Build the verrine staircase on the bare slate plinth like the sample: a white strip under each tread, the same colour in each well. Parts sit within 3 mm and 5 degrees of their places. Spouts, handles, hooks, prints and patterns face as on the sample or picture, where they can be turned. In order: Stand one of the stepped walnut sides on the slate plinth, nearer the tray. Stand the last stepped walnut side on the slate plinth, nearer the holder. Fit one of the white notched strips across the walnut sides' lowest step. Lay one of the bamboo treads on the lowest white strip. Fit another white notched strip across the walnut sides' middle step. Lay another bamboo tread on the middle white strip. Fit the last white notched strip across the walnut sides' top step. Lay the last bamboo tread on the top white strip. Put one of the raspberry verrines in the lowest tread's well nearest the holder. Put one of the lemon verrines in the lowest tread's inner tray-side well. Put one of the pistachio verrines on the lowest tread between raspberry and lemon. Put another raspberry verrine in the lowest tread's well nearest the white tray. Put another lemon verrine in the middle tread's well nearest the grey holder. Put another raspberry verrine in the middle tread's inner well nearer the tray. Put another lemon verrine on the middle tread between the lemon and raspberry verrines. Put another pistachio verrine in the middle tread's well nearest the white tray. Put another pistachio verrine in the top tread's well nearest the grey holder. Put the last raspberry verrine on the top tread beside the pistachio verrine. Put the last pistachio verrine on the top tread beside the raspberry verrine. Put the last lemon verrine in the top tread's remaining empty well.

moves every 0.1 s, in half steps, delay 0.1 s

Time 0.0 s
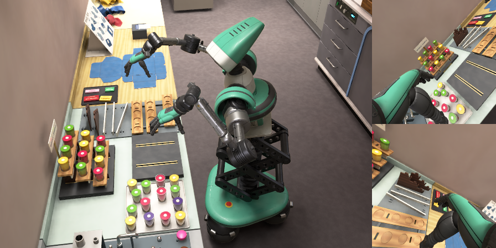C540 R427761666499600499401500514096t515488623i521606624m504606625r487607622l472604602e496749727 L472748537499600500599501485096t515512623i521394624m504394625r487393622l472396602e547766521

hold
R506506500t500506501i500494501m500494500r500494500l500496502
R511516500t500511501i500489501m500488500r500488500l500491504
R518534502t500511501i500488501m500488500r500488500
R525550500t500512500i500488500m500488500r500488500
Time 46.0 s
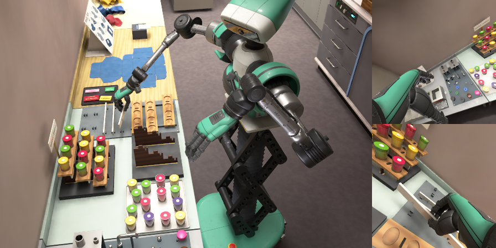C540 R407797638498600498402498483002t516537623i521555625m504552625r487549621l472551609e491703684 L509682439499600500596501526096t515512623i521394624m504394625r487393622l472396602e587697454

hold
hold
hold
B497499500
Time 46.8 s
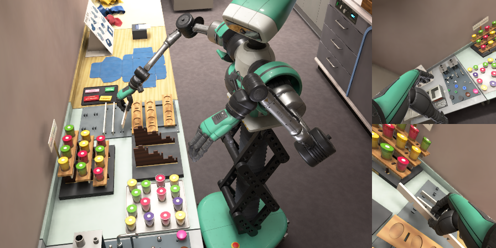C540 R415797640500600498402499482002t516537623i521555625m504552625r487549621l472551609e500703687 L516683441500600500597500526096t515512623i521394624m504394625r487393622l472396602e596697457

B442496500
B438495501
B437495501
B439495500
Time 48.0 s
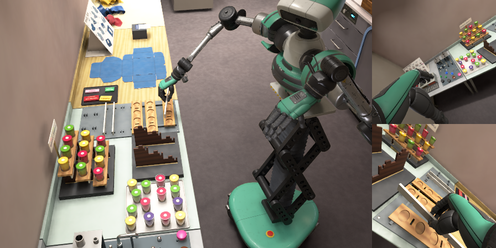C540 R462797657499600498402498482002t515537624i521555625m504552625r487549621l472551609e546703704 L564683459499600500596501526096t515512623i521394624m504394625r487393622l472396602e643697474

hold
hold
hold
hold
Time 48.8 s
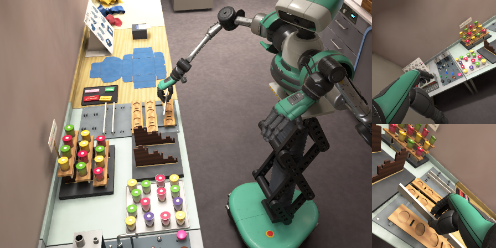C540 R462797657499600498402498482002t515537624i521555625m504552625r487549621l472551609e546703704 L564683459499600500596501526096t515512623i521394624m504394625r487393622l472396602e642697474

R503466500
R501472501
R501490499
R502502490
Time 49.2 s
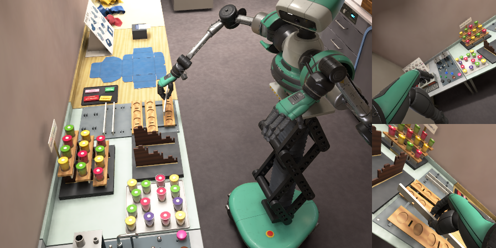C540 R463792657498600498402498482002t515537624i521555625m504552625r487549621l472551609e547701705 L565682459499600500596501526096t515512623i521394624m504394625r487393622l472396602e643697474

R503506475500498500500
R509510441500496500500
R517512408500496500500t499511496i500492497r501500500
R520514391501494501500
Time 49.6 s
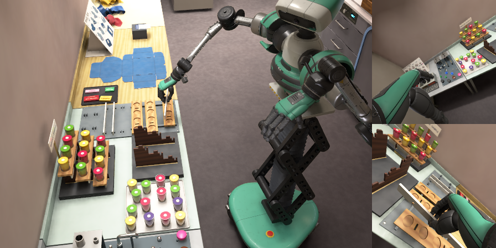C540 R464793649499600498402498480002t515537624i521555625m504552625r487549621l472551609e545702703 L565682459499600500596501526096t515512623i521394624m504394625r487393622l472396602e642697474

R521516390501494501500
R521516390500494500500e464516446
R521516390500494500500e463518436
R521516390501494501500e467518435
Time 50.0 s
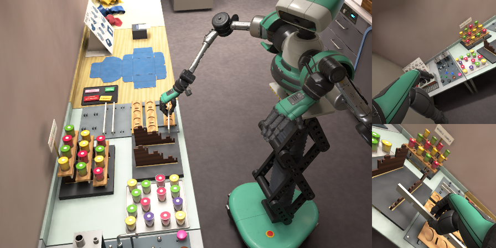C540 R468797622499600498403498475002t515537624i521555625m504552625r488550622l472551609e536707690 L565683459499600500596501526096t515512623i521394624m504394625r487393622l472396602e642697474

R521514390500494503500
R521516390499494501500
R521516390500494500500
R520522394500494500500
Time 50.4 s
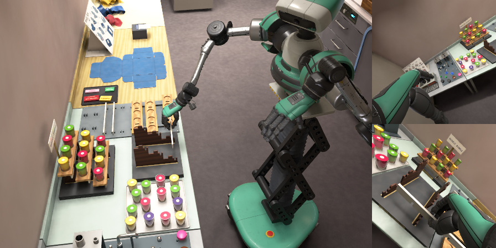C540 R472801599498600499404498471002t515537624i521555625m504552625r488550622l472551609e529712674 L565682459499600500596501526096t515512623i521394624m504394625r487393622l472396602e642697474

R518524401500494500500
R514524428
R509520458
R504514484500498503500
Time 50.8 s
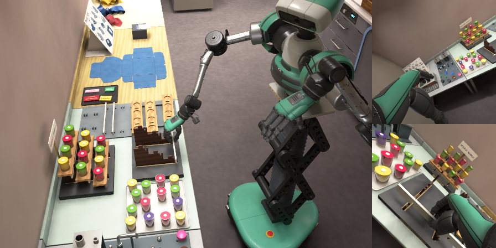C540 R474806583498600499405498469002t515537624i521555625m504552625r488550622l472551609e528717661 L564683458499600500596501526096t515512623i521394624m504394625r487393622l472396602e642697474

R501506496
hold
hold
R500500500
hold
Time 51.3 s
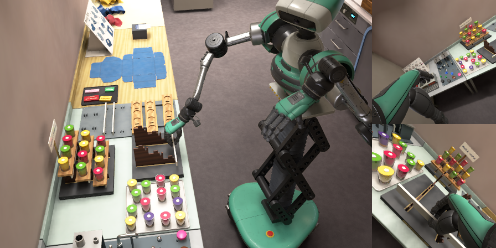C540 R475807583497600499405497468002t515537624i521555625m504552625r488550622l472551609e528718660 L565682459499600500596501526096t515512623i521394624m504394625r487393622l472396602e642697474

hold
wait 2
Rt500512496i500493498r499500500
R501500501
hold
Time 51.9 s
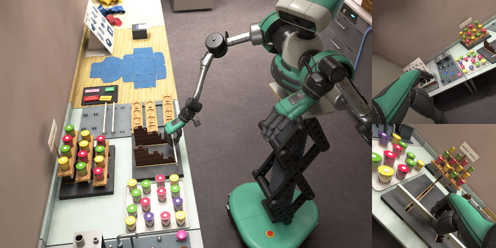C540 R475807582497600499405497468002t515537624i522555626m504552625r487550622l472551609e528718660 L565682459499600500596501526096t515512623i521394624m504394625r487393622l472396602e642697474

hold
hold
R499500501499502499500
R499504501497506500500
R499508501497506500500
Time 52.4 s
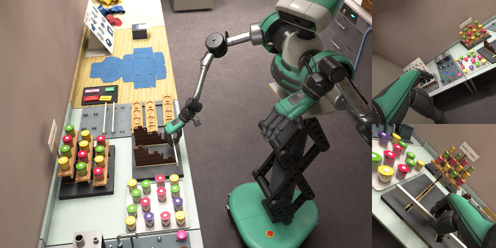C540 R474807583498600498405497469002t515537624i522555626m504552625r487551622l472551609e528718660 L565682459499600500596501526096t515512623i521394624m504394625r487393622l472396602e642697474

R500510500
R500510500
R501512501
R501510501
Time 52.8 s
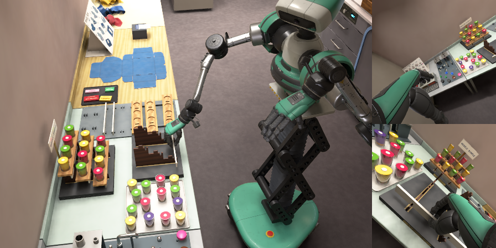C540 R474810583497600498404497471002t515537624i522555626m504552625r487551622l472551609e529720659 L565682459499600500596501526096t515512623i521394624m504394625r487393622l472396602e642697474

R501510501
R500510500
R500510500
R500508500
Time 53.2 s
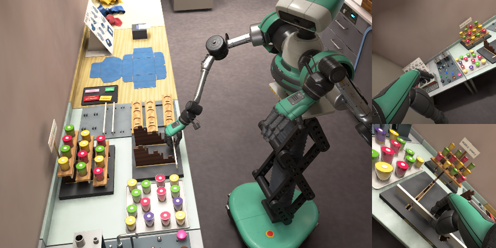C540 R475812583497600498404497471002t515537624i522555626m504552625r487551622l472551609e529721659 L565682459499600500596501526096t515512623i521394624m504394625r487393622l472396602e642697474

R499508499
R499510499
R500510500
R500508503
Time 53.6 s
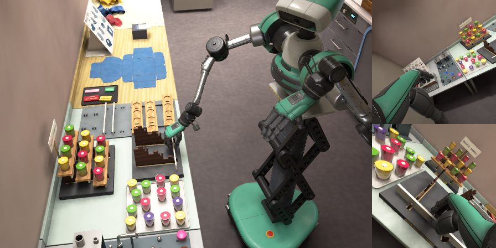C540 R474814583497600498404497471002t515537624i522555626m504552625r487551622l472551609e529722658 L565682459499600500596501526096t515512623i521394624m504394625r487393622l472396602e642697474

R501508501
R500508500
R500508500i499493497r501497499
R500506500
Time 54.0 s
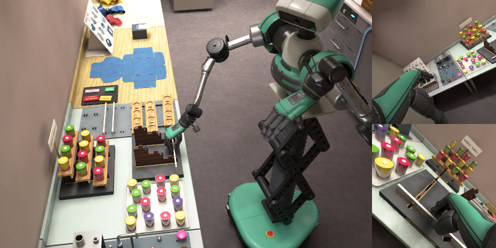C540 R474816583497600498404497471002t515537624i522555626m504552625r487550622l472551609e530723657 L565682459499600500596501526096t515512623i521394624m504394625r487393622l472396602e642697474

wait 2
Rt500506498i500496499m500498499r500499500
R500500500t500499500i500499500m500499500r499500500
Ri500501500m500501500r500501500l500501500
Rt500499500i500502500m500502500r500502500l500502500
Rt500499500i500503500m500503500r501503500l500503500
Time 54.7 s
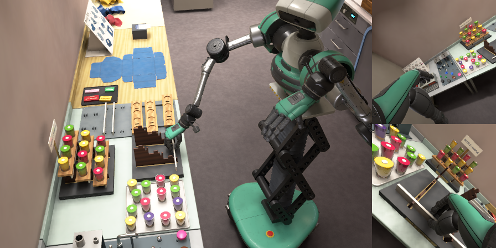C540 R474816583497600498404497471004t516535624i522556626m504553625r487550622l472551609e530723657 L565683459499600500596501526096t515512623i521394624m504394625r487393622l472396602e642697474

R500498500t500498500i500503500m500503500r500504500l500504500
R500482500t500494500i500506500m500509500r500510500l500507500
R500462500t500496500r500511500l500509500
R499452507500502500500t500498500l499509500
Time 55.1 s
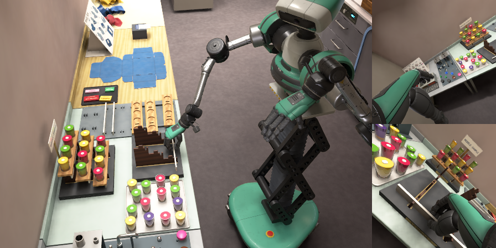C540 R474814583497600498404497471013t515532624i522561625m504559625r487557622l472557609e529721658 L565683459499600500596501526096t515512623i521394624m504394625r487393622l472396602e642697474

R497452517t500499500l500507500
R494454534499502499500t500494500i499506500m500507500r500507500l500510500
R491460551t500488500i499512500m500512500r500510500l500512500
R488472573499504499500t500484500i500516500m500515500r500515500l500516500
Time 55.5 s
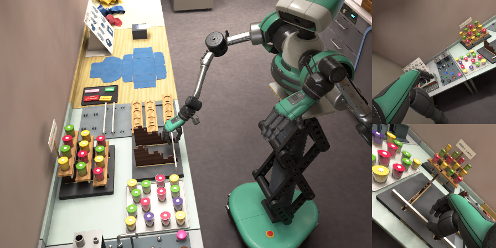C540 R474804588498600497404497472023t515528624i521566626m504566625r488566622l472569609e528715667 L565683459499600500596501526096t515512623i521394624m504394625r487393622l472396602e642697474

R486482589499504499500t500482500i500518500m500516500r500513500l500517500
R486494600497504497500t500482500i500517500m500517500r500517500l501517499
R485500604497504497500r500514500e520482567
R485508604499504499500e523484561
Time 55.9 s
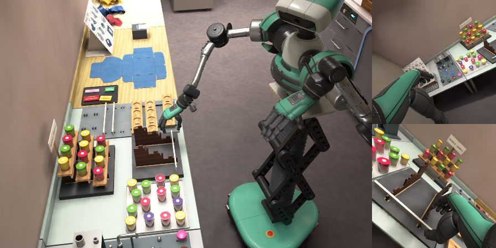C540 R471801607498600495403497475066t515506624i521588626m504587625r488585622l472591609e533711682 L565682459499600500596501526096t515512623i521394624m504394625r487393622l472396602e642697474

R485512604499506499500t500498500l500501500e528486560
R486518606499506499500
R483516606499504499500
R485516604499504499500
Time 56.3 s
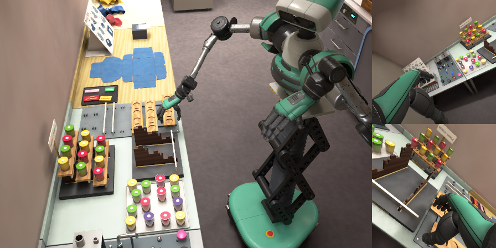C540 R469804629499600494402498478073t515502624i521590626m504591625r488592622l473593608e539709694 L565683459499600500596501526096t515512623i521394624m504394625r487393622l472396602e642697474

R486518606497506497500
R486520606
R483520603499504499500
R486524600499504499500
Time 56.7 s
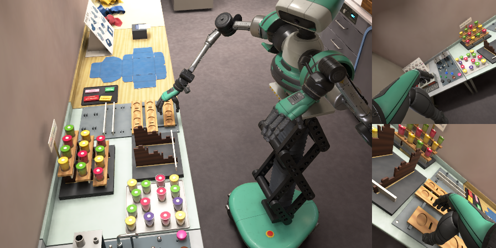C540 R466808651500600492402499481073t515503624i521591626m504591625r488592622l473592608e544708701 L565682459499600500596501526096t515512623i521394624m504394625r487393622l472396602e642697474

R488526593499506499500e500492503
R489522569e496494496
R493516538e500502497
R498512516e501510499
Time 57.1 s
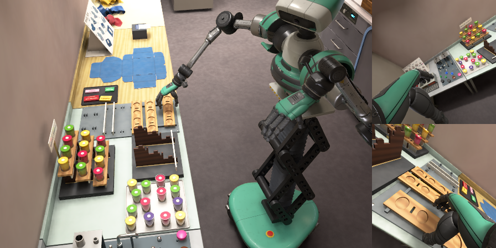C540 R464813668501600491401499485073t515503624i521591626m504591625r488592622l473592608e544708701 L565682459499600500596501526096t515512623i521394624m504394625r487393622l472396602e643697474

Re500508500
R500500500
hold
hold
